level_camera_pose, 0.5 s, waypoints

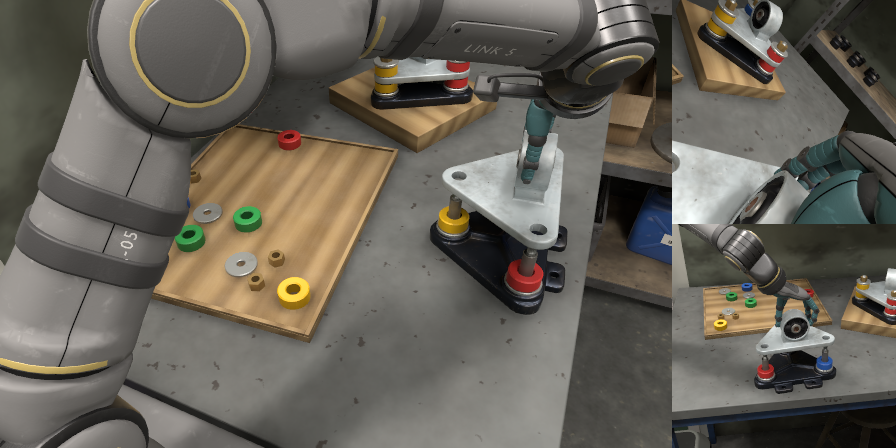R 206 358 501, -4 100 2, 31 0 95, 61, tips 16 2 106, 20 76 107, 2 76 106. Base. Camera 516, -4 67 74, 100 6 0
R552590375496600502531500595061t500500500i500500500m500500500 B500500500

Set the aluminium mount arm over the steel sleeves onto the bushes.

R551595375496600502531500595046t500540495i500479500m500481496
